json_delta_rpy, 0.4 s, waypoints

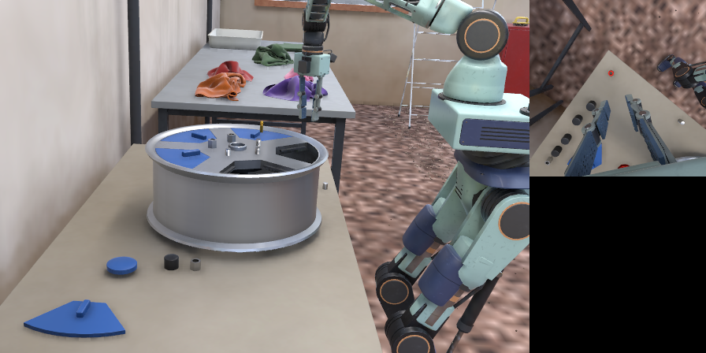R 390 -439 157, -2 1 -100, -83 56 2, 34. Base. Camera 432 1375 567, 4 -94 -33, -100 -6 5

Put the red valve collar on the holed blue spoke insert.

{"arm": {"position": {"x": -20.7, "y": -48.9, "z": -80.3}, "rotation": {"roll": -0.6, "pitch": 0.0, "yaw": 3.7}}}
